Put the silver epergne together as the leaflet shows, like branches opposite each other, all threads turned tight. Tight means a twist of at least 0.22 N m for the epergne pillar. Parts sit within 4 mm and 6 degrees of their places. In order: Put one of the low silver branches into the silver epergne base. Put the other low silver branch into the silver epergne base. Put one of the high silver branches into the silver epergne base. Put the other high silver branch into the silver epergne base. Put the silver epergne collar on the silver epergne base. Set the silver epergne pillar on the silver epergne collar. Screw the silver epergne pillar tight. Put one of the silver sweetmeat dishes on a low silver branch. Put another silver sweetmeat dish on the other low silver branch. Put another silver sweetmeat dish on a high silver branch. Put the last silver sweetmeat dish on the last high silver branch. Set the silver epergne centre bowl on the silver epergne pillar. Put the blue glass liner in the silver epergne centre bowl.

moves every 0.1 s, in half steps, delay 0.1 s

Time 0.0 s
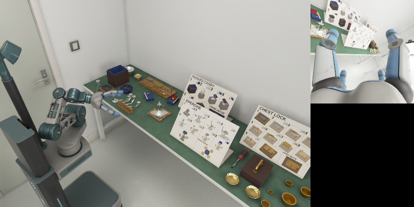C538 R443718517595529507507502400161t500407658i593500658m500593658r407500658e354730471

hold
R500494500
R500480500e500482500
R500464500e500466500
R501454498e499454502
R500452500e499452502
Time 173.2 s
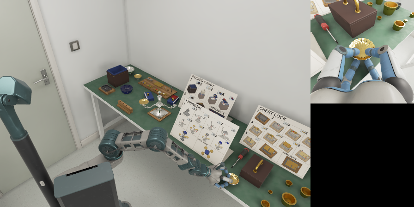C538 R608801438582557507466558426027t500477658i524500657m500523657r477500657e503714440

hold
hold
R498500500
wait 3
Rt500505500i496500500m500495500r504500500
hold
Rt500505500i496500500m500495500r505500500
Rt500505500i496500500m500495500r505500500
Rt500505500i496500500m500495500r505500500
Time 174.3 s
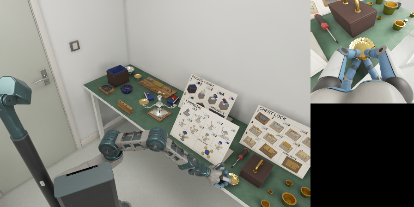C538 R608801438582557507466558426017t500482658i520500657m500518658r481500657e503714440

Rt500505500i496500500m500495500r505500500
Rt500506500i495500500m500495500r505500500
Rt500506500i495500500m500497500r501500500
Rt500502499i495500500m500500499
Rt500500499i495500500r499500499
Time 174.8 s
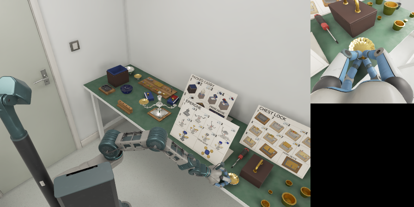C538 R608801438582557507466558426007t500488659i515500658m500514659r485500658e503714440

Rt500505498i496500498m500493497r506500498
Rt500510496i491500495m500486494r514500494
Rt500514493i485500490m500480490r520500490
Rt500514492i483500489m500480489r520500489
R500490500r519500489
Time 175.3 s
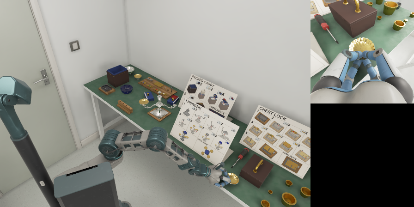C538 R608801438582557507466558426003t500490658i512500657m500512657r487500657e503714440

R500472500
R496456504t500512493i484500491
R488450512500496502500
R478454526498492504500
R468462540498490504500
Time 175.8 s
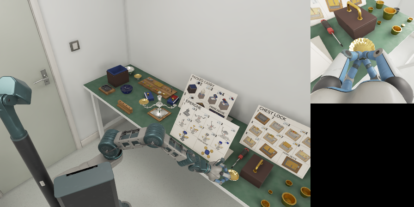C538 R606792440581558508466558425002t500490657i512500657m500512657r487500657e500708441

R454468560498486506500
R441468576496480508500
R433464584496476508500
R431464586498476508500
R431464588498476508500
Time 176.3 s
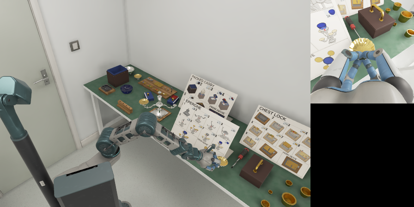C538 R591783459575563519476554419002t500490657i512500657m500512657r487500657e490696448

R431466588498476506500
R431466588500474506500
R431464588500474504500
R431464588500474504500
R429466590500474504500
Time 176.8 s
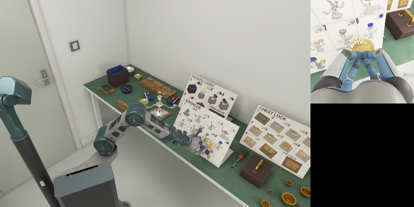C538 R573774483566566535492552415002t500490657i512500657m500512657r487500657e477685456

R431466586502474502500
R431464588502474502500m499482490
R431464588502474502500m499482490
R431466590504474500500m499482490
R431466586504474498500m499482490
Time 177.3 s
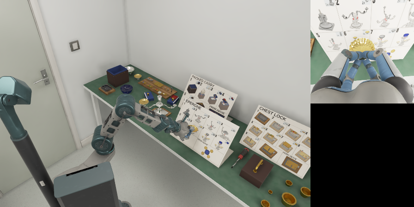C538 R554764507555567550512553416002t500490657i512500657m500512657r487500657e464679463

R431464586504476498500m499482490
R429466588504476498500m499482490
R431468588506474496500m498482490
R435474590508474496500m498482490
R439484590508478496500m498482490
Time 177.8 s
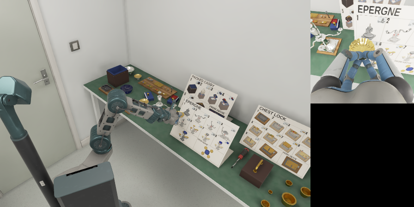C538 R535755531544563564532556423002t500490657i512500657m500512657r487500657e453675468

R449498588506480494500m498482490r519500489
R463514578506484494500t499512494m498482490
R480530564504488496500m498482490
R496546552504492498500m498482490
R506550540502494498500m498482490
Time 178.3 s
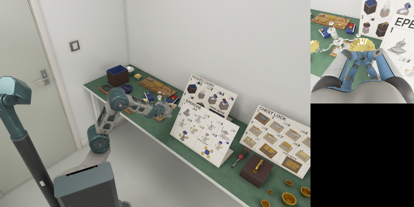C538 R525759553536558573545557432002t500490658i512500657m500512657r487500657e453678475

R512544526m498482490
R510530512m498482490
R504514504m498482490
Rm498482490
Rm498482490
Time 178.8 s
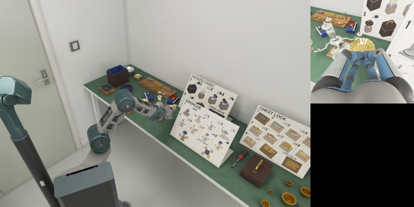C538 R527767558535558574547557433002t500490658i512500657m500512657r487500657e461683480

Rm498482490
Rm498482490
R500500502m498482490
R506502518502500500500m498482490
R512504538t499512494m498482490
R518508558t499512494m498482490
R520508570502500502500m498482490
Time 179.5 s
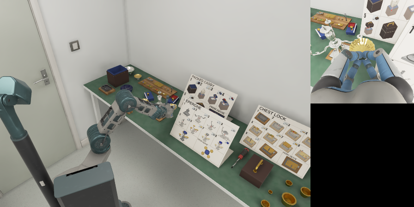C538 R529768563535557574547558433002t500490658i512500657m500512657r487500657e462685482

R523508574m498482490
R525508574m497482490
R525508574t499512493m497482490
R522510570502502500500t499512493m497482490
R516512556t499512493m497482490r520500488
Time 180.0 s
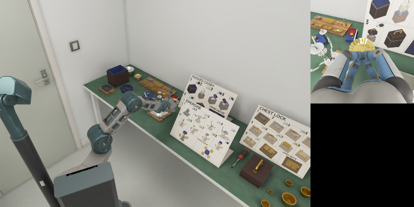C538 R536770583534557575546559434002t500491658i512500657m500512657r487500657e468695493

R512516538t499512494m497482490
R506522518t499512494m497482490
R502526504t499512494m497482490
R500524500t499512493m497482490
R500520500t499512493m497482490
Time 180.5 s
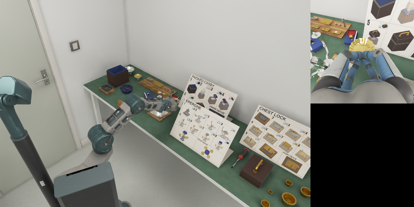C538 R538776590534557575546560434002t500490658i512500657m500512657r487500657e471703498

Rt499512493m497482490
R500504500t499512493m497482490
Rt499512494m497482490
Rt499512494i485500491m497482490
Rt499509495i488500493m498486492r515500491
Rt500503499i496500498m499495498r505500498
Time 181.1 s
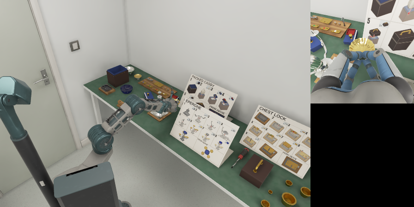C538 R538778590534556575546560434002t500490658i512500657m500512657r487500657e472704499

Rt500499500i501500500m500501500r499500500
Rt500497500i503500500m500503500r497500500
Rt500495500i505500500m500505500r495500500
Rt500485499i514500500m500513499r487500499
Rt500484499i514500500m500513499r488500499
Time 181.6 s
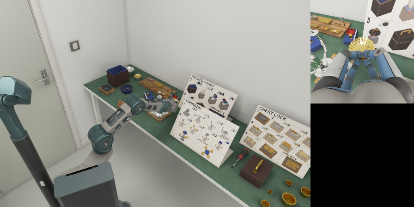C538 R538778590534556575546560434009t500487658i515500657m500515658r484500658e472704499

Ri507500501m500507500r494500500
Rt500498500i501500500
Rm500499500r502500500
Rt500503501
Ri499500500r501500500
R498498498t500501500
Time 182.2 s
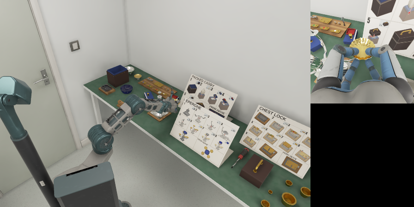C538 R538778590534556575546560434032t500474657i525500657m500525658r475500657e472704499

R494490486
R488478474
R482462462
R480450456
R484452460
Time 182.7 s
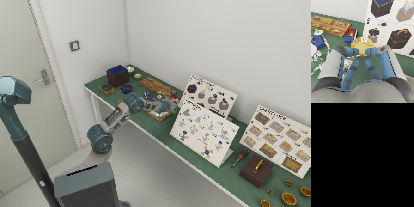C538 R536773585535556575546560434031t500475657i525500657m500525657r475500657e469699495

R488464472
R494482486
hold
hold
hold
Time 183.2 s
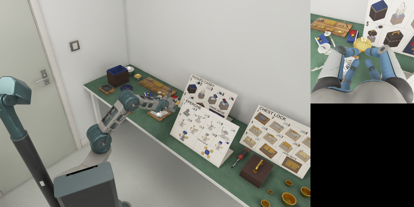C538 R533766579535556575546560434031t500475657i525500657m500525657r475500657e465691491

R494484488t500488500i512500500m500512500r488500500
R488466476t500476500i524500500m500524500r476500500
R480446464t500470500i531500500m500531500r469500500
R470436458498498498500m500523500
R452434460498496496500t500489500
